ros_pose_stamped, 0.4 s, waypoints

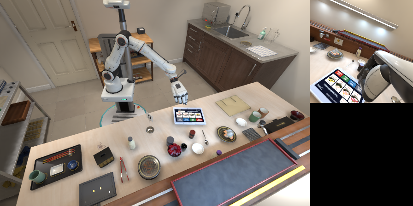R 342 643 177, 17 31 -93, 96 17 23, 0, tips 30 63 114, 25 68 177, 9 62 106, -14 57 94, -32 55 85. Base. Camera 1123 377 985, -70 2 -72, 2 100 0
pose: {position: {x: 0.3418, y: 0.6429, z: 0.1770}, orientation: {x: -0.619, y: -0.764, z: -0.177, w: 0.033}}
gripper: {position: 0.0000}
thumb: {thumb_x: 0.0303, thumb_y: 0.0626, thumb_z: 0.1139}
index: {index_x: 0.0248, index_y: 0.0678, index_z: 0.1768}
middle: {middle_x: 0.0088, middle_y: 0.0617, middle_z: 0.1057}
ring: {ring_x: -0.0143, ring_y: 0.0571, ring_z: 0.0942}
little: {little_x: -0.0316, little_y: 0.0547, little_z: 0.0852}
base: {forward: 0.0000, left: 0.0000, turn_left: 0.000}

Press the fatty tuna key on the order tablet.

pose: {position: {x: 0.3491, y: 0.6625, z: 0.0961}, orientation: {x: -0.614, y: -0.757, z: -0.216, w: 0.056}}
thumb: {thumb_x: 0.0303, thumb_y: 0.0627, thumb_z: 0.1136}
index: {index_x: 0.0240, index_y: 0.0673, index_z: 0.1769}
middle: {middle_x: 0.0087, middle_y: 0.0616, middle_z: 0.1059}
ring: {ring_x: -0.0143, ring_y: 0.0571, ring_z: 0.0944}
little: {little_x: -0.0316, little_y: 0.0547, little_z: 0.0851}
